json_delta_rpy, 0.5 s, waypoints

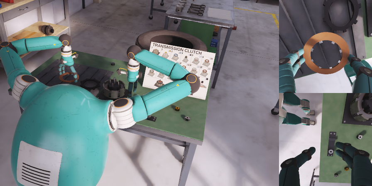R 350 -183 170, 1 0 -100, 99 13 1, 52, tips 0 -35 145, 12 34 146, -12 35 147. L 456 252 102, 0 0 -100, -36 -93 0, 110, tips 0 67 146, 12 -61 147, -12 -60 146. Base. Camera -718 -490 945, 80 20 -57, 29 -95 8

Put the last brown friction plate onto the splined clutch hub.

{"right": {"position": {"x": -0.1, "y": -0.1, "z": 0.3}, "rotation": {"roll": 0.1, "pitch": 0.0, "yaw": 0.0}, "thumb": {"thumb_x": 0.0, "thumb_y": 0.3, "thumb_z": 0.0}, "index": {"index_x": 0.0, "index_y": 0.9, "index_z": 0.0}, "middle": {"middle_x": 0.0, "middle_y": 0.1, "middle_z": 0.3}}, "left": {"position": {"x": 45.3, "y": -183.8, "z": 42.6}, "rotation": {"roll": -0.6, "pitch": 0.2, "yaw": -0.5}, "grip": 0.76, "thumb": {"thumb_x": 0.0, "thumb_y": -15.7, "thumb_z": 2.6}, "index": {"index_x": 0.0, "index_y": 12.9, "index_z": 1.7}, "middle": {"middle_x": 0.0, "middle_y": 12.9, "middle_z": 1.7}}, "base": {"forward": 0.1, "left": 0.1, "turn_left": 0.0}}
